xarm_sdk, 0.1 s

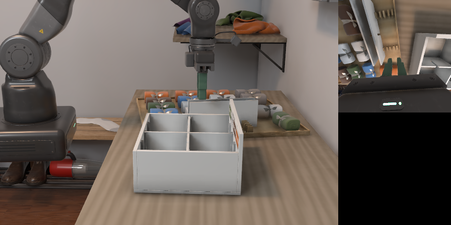R 536 -82 124, 0 0 -100, 0 -100 0, 13. Base. Camera 363 -1267 419, 7 96 -28, 100 -7 0
arm.set_servo_cartesian([536.2, -81.5, 123.7, 179.9, 0.0, -0.1])
arm.set_gripper_position(103)
base.move(0.0, 0.0, 0.0)

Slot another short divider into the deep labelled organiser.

arm.set_servo_cartesian([557.4, -34.6, 118.9, 179.9, 0.1, 1.9])
